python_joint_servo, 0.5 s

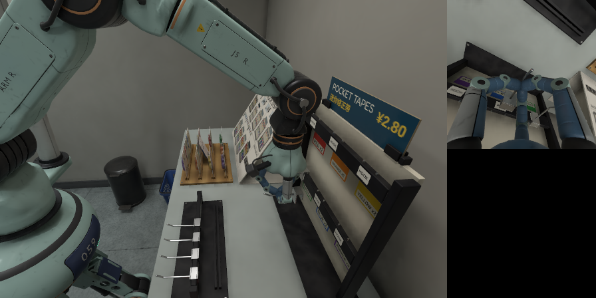R joints 0 36 81 0 56 -89, 566 5 154, -1 1 -100, 1 100 1, 0, tips 0 -9 132, 6 4 132, -6 4 132. Torso joints 287. Base. Camera 420 -374 530, 4 85 -53, 100 -6 -2
arm.servo_j([-0.006, 0.630, 1.419, 0.008, 0.976, -1.559])
arm.gripper.move(0.000)
arm.move_thumb(0.000, -0.009, 0.132)
arm.move_index(0.006, 0.004, 0.132)
arm.move_middle(-0.006, 0.004, 0.132)
torso.move(0.287)
base.move(0.000, 0.000, 0.000)

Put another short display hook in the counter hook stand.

arm.servo_j([-0.007, 0.727, 1.231, 0.001, 1.059, -1.554])
arm.move_thumb(0.000, -0.006, 0.130)
arm.move_index(0.001, 0.001, 0.129)
arm.move_middle(-0.002, 0.001, 0.129)
